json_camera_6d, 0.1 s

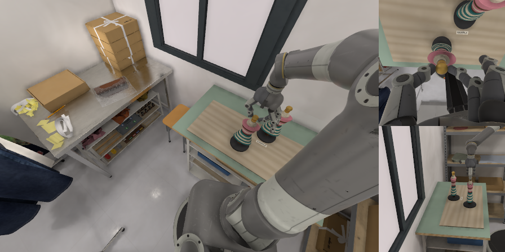R 332 -48 716, 0 56 83, 79 50 -34, 27, tips 0 -26 176, 30 95 176, 0 23 177, -30 94 176. Base. Camera 869, 0 -56 -83
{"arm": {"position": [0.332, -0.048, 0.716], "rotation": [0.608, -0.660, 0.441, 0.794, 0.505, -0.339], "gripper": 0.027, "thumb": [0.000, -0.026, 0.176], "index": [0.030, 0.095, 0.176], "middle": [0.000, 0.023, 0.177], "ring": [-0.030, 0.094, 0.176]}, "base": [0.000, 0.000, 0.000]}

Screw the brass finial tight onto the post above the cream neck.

{"arm": {"position": [0.331, -0.048, 0.717], "rotation": [0.883, -0.392, 0.261, 0.470, 0.732, -0.493], "gripper": 0.012, "thumb": [0.000, -0.020, 0.174], "index": [0.030, 0.095, 0.176], "middle": [0.000, 0.013, 0.174], "ring": [-0.030, 0.094, 0.176]}, "base": [0.000, 0.000, 0.000]}
